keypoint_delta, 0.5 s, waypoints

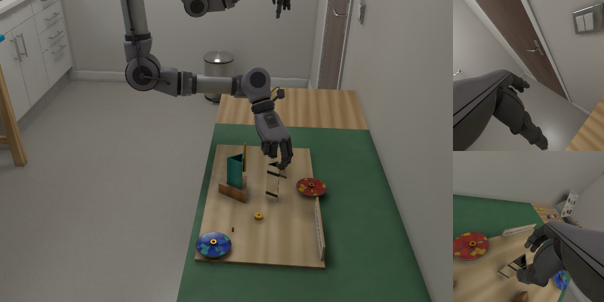R 144 703 1064, 0 100 0, 47 0 -88, 46, tips 15 17 124, 23 78 125, 5 77 125, -11 40 66, -27 38 60. L 237 526 1923, 7 100 3, -40 5 -91, 96, tips 15 12 123, 26 -105 124, 5 -106 125, -16 -106 122, -40 -102 103. Base. Camera 862, 0 54 84, 100 0 0

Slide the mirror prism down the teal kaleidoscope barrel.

R499523501501501504504500496t500499501i500500501m500499500r500500500l500500500 L500500500 B500500500
